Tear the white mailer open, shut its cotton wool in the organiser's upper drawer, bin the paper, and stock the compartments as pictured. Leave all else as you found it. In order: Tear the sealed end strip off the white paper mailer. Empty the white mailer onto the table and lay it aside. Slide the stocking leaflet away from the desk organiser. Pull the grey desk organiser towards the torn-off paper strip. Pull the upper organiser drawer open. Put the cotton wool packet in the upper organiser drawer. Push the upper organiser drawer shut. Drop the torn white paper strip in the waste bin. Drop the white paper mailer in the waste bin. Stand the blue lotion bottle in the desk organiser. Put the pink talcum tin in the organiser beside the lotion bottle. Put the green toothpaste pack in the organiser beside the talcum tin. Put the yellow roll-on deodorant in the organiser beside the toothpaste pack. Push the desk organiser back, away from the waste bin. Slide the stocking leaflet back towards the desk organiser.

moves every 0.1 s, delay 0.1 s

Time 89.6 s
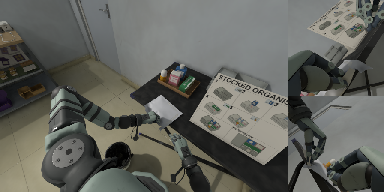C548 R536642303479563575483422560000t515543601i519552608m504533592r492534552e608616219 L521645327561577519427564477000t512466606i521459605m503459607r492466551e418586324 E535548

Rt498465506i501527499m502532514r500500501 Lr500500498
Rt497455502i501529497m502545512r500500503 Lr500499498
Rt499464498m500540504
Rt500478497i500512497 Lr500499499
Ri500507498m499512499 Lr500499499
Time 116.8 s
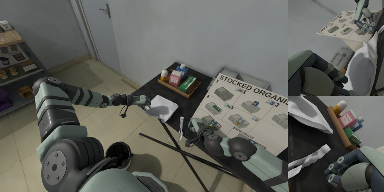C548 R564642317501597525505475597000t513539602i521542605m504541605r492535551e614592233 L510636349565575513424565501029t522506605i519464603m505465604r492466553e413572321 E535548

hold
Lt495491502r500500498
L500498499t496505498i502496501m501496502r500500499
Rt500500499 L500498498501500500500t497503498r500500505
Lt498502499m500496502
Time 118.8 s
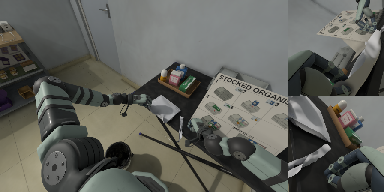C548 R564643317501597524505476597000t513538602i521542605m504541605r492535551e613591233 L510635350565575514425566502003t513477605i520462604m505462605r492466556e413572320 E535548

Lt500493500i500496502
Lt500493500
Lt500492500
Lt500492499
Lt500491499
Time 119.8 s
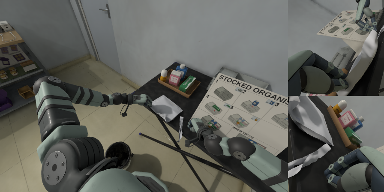C548 R564643317501597524505476597000t513538602i521542605m504541605r492535551e613591233 L510635350565575514425566502000t513468606i520459605m507459607r492466554e413572320 E535548

Lr500500498
Lr500500498
Lr500500498
Rt499500500 Lr500500498
Rm499500500 L501497499501500501500r500500498
L503492499503501504500r500499498
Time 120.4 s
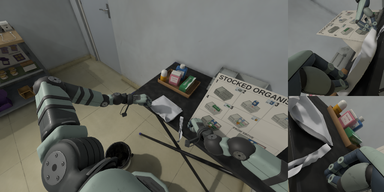C548 R564643317501597524505476597000t513538602i521542605m505541605r492535551e613591233 L510635350565575514425566502000t513468606i520461605m504461606r492466550e413572320 E535548

L505487499505502505500r500499498
Rt500501500 L506486499505502506500
Rt501500500 L506486500505501506500r500499499
Rt501500500 L506486499505501506500r500499499
Rt500500499 L506487499505501507500
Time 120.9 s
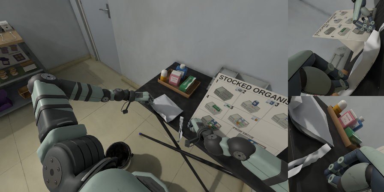C548 R564643317501597524505476597000t513538602i521542605m504541605r492535551e613591233 L512630350559579518419558509000t513469606i520461604m504461606r492465548e412567319 E535548

Rt500501500 L506487499505502507500e503487500
Rm501500500 L505487500505502506500
L505487500505501506500
L506487499505501506500
L506486499505502506500
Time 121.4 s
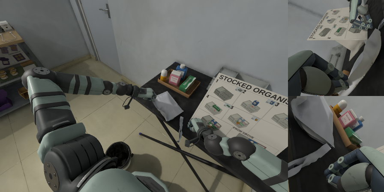C548 R564642317501597524505476597000t513538602i521542605m504541605r492535551e613591233 L515623351549584525413546516000t513469606i520461604m504461606r492464547e414560319 E535548

L505486499505502507500
L505487499505501507500
Rt500500499 L506487500505501506500
L506487500505501506500
L505487500505501506500
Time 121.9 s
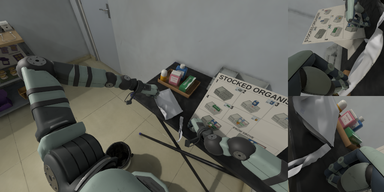C548 R564642317501597524505476597000t513538602i521542605m504541605r492535551e613591233 L518617352540586531409534522000t513469606i520461604m504461606r492464547e418551319 E535548

L505488499505501506500
L504491499504501505500
L502494499502501502500
L500498499
Rt500501500
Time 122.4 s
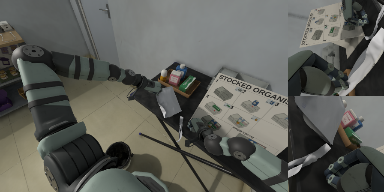C548 R564642317501597524505476597000t513538601i521542605m504541605r492535551e613591233 L519612352532587537406524526000t513469606i520461604m504461606r492464547e423543318 E535548

hold
hold
hold
L504495497502501503500
L508490495505501506500
L511488493506501507500
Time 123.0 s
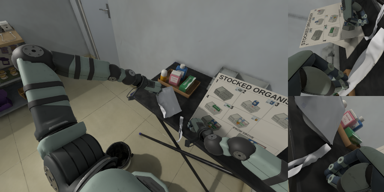C548 R564642317501597524505476597000t513538602i521542605m504541605r492535551e613591233 L520611352531587537406522527000t513469606i520461604m504461606r492464547e424542318 E535548

L511488493506502507500
L511488494505502507500
L510488495505501507500
L510489495506501507500
L510489494506501507500
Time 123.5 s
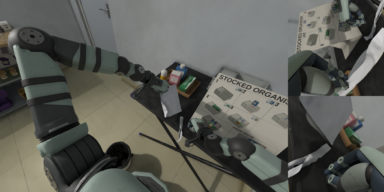C548 R564642317501597524505476597000t513538602i521542605m504541605r492535551e613591233 L525606349521587546405506531000t513469606i520461604m504461606r492464547e434531316 E535548

L510489494506502507500
L510488494506502507500
L510489494505501507500
L510489494505501507500
L510489494506502507500
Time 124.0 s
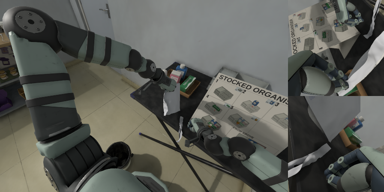C548 R564642317501597524505476597000t513538602i521542605m504541605r492535551e613591233 L530600347511583554406490534000t513469606i520461605m504461606r492464547e444521311 E535548

L510489494506502507500
L510489494505501507500
L510489494505501507500
L509489494505501506500
L507491495505501506500
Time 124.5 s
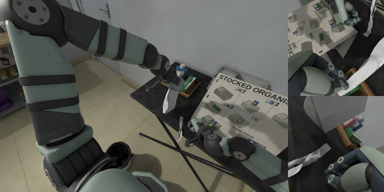C548 R564642317501597524505476597000t513538602i521542605m504541605r492535551e613591233 L536595345501578562410474534000t513469606i520461605m504461606r492464547e456514304 E535548

L504495497
hold
hold
hold
hold
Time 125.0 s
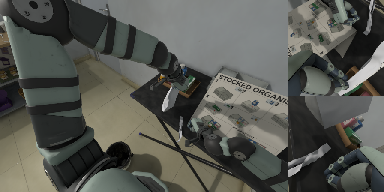C548 R564642317501597524505476597000t513538602i521542605m504541605r492535551e613591233 L538592344498575566412468534000t513469606i520461605m504461606r492464547e460512301 E535548

hold
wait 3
L498500499503500498500e496502504
L497501498506500495500
L496501496507500494500
L495501496507500494500
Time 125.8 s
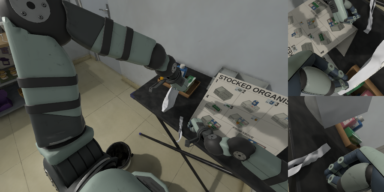C548 R564643317501597524505476597000t513538602i521542605m504541605r492535551e612591233 L537593344500573569411470533000t513469606i520461605m504461606r492464547e458513301 E535548

L495501496507500494500
L495501496507500494500
L495501495506500494500
L495501495506500494500
L495501495507500494500
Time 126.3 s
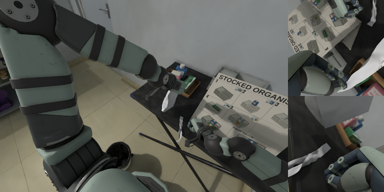C548 R563643317501597524505476597000t513538602i521542605m504541605r492535551e612591233 L536593343508563578407476529000t511466605i520462604m504458608r492464547e454513301 E535548

L495502494507500494500
L494502494507500494500
L494502494506500494500t504488496m501511494
L494502494506500494500
L494502494505500496500
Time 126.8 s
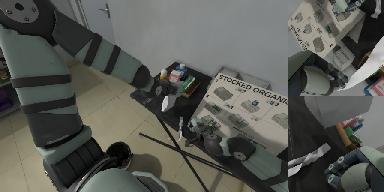C548 R563643317501597524505476597000t513538602i521542605m504541605r492535551e612591233 L535593342515550585405484527000t509464604i520463604m505455609r492464547e452514303 E535548

L494503494502500498500
hold
hold
hold
Li499501500
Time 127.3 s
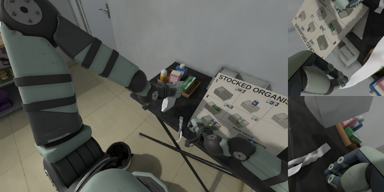C548 R563643317501597524505476597000t513538602i521542605m504541605r492535551e612591233 L534593342518545588404488526000t511462604i519464603m508453610r492464547e451515304 E535548

Lt502497499i500497501m497509494r500500502
Lt502508501i502490502m498497497r500502505
Lt502515501i501488501m498491497r500502506
Lt503517501i501486501m498490498r500501505
Lt501510500i500489500m499494498r500500504
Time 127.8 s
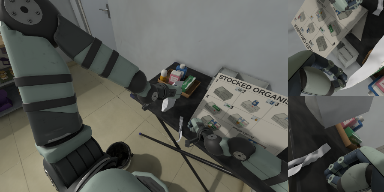C548 R564643317501597524505476597000t513538602i521542605m504541605r492535551e612591233 L534594341518546587404487526002t511467604i520455605m506450607r492466551e451515304 E535548

Lt500504500
hold
L500500500499500501500
L502498501495500505500m500501500
L504497502491500508500
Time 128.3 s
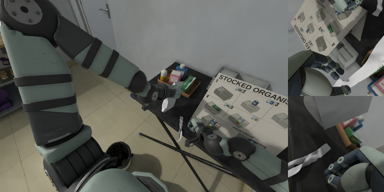C548 R564643317501597524505476597000t513538602i521542605m504541605r492535551e613591233 L534594341518546587404487526021t512477604i520445605m505444605r492466555e452515304 E535548

L505496503489500510500
L505497503489500511500
L505497504489500510500
L505497504488500510500
L505497503488500511500
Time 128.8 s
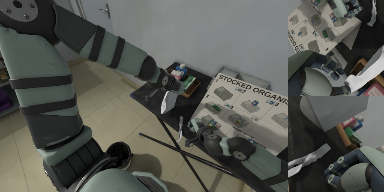C548 R564643317501597524505476597000t513538602i521542605m504541605r492535551e613591233 L536593343507564576408475530020t512477604i520445605m505445605r492466555e455512301 E535548

L504497503489500510500
L502498501494500506500
hold
L499500499500500500500
hold
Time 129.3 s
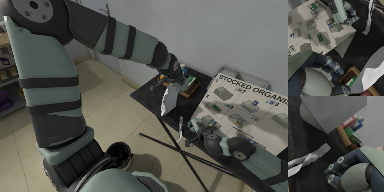C548 R564643317501597524505476597000t513538602i521542605m504541605r492535551e612591233 L537593344498575566412467534020t512477604i520445605m505445605r492466555e460512301 E535548

hold
hold
L500499499
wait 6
Rm500499500
hold
hold
hold
L498500503497504498500t500503500i500497500m500497500
L498501508494508497500t500506500i500494500m500493500
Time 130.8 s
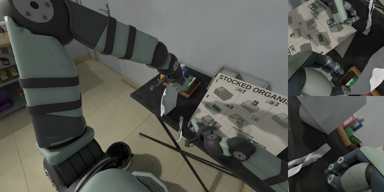C548 R564643317501597524505476597000t513538602i521542605m504541605r492535551e612591233 L538593344499575566412468535020t512477604i520444605m505445605r492466555e460512301 E535548

L497503512491510497500t500509500i500491500m500490500
L497503513490512496500t500511500i500489500m500489500
L497503513490513495500t500510500i500491500m500491500
L498503513490513495500t500506500
L498503513490512496500
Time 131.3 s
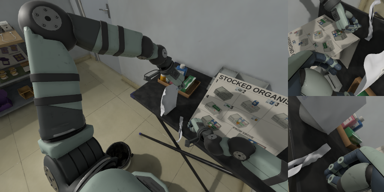C548 R564643317501597524505476597000t513538602i521542605m504541605r492535551e613591233 L537594350517585550420483557047t512490604i520431605m505431605r492466555e452520311 E535548

L498503512491512496500
L499503510493510496500
L499502507495507497500
L499500503497504499500
hold
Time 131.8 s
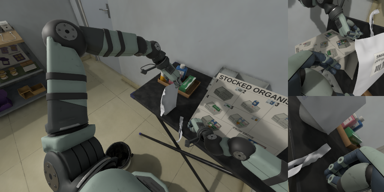C548 R564643317501597524505476597000t513538602i521542605m504541605r492535551e613591233 L537596356530589533431497572050t512492604i520430605m505429605r492466555e451529320 E535548

hold
hold
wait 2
L499500499t500498500i500501500
L499506500t500495500i500504500m500504500
L499512502t500494500i500505500m500505500
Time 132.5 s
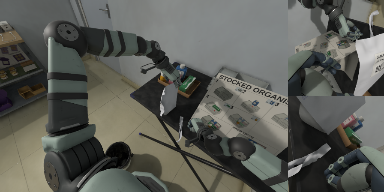C548 R564643317501597524505476597000t513538602i521542605m504541605r492535551e613591233 L537596356530589533431497573048t512491604i520430605m505430605r492466555e451530320 E535548

L500515503t500495500i500505500m500505500
L500514503t500496500i500505500m500505500
L499514502t500496500i500505500m500505500
L499513501t500496500i500505500m500505500
L499507500t500496500i500505500m500505500
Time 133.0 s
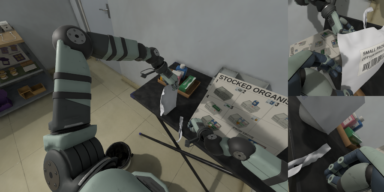C548 R564643317501597524505476597000t513538602i521542605m504541605r492535551e613591233 L537605358530590533431497573033t512483605i520439605m505438605r492466555e453533323 E535548

Lt500496500i500505500m500505500
Lt500496500i500505500m500505500
L500499499t500496500i500505500m500505500
Lt500495500i500505500m500505500
Lt500495500i500505500m500505500
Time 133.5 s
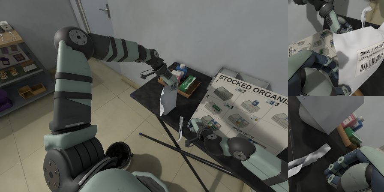C548 R564643317501597524505476597000t513538602i521542605m504541605r492535551e613591233 L537606358530590533431497573019t513478605i520446605m505446605r492466555e453534323 E535548

Lt500495500i500505500m500505500
Lt500495500i500505500m500505500
Lt500495500i500505500m500505500
Lt500495500i499506500m500505500
Lt500495500i499506500m500505500
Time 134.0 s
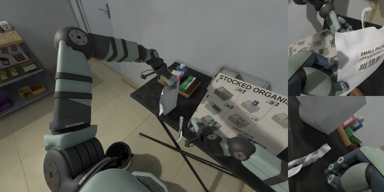C548 R564643317501597524505476597000t513538602i521542605m504541605r492535551e613591233 L537606358530590533431497573005t513470605i521454606m505453605r492466555e453534323 E535548

L500498499t500495500i500506499m500505500
L500494500t500494500i500506498m500505500
L500489501t500493499m500506499
L500487501i499503499m500503498
L501487501t500489496i498505498m499505497r500500499
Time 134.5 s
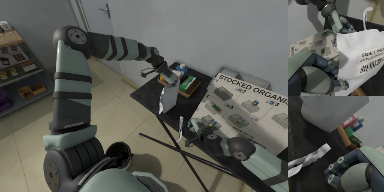C548 R564643317501597524505476597000t513538602i521542605m504541605r492535551e613591233 L537603359530590533432497573000t513468606i521459605m506458607r492466555e453533323 E535548

L501487502t501484494i497507497m499507496r500500497
L501486502t501483494i497508497
L501485502r500500498
L502483502r500500498
Ri499497499 L502482502m498507496r500500498
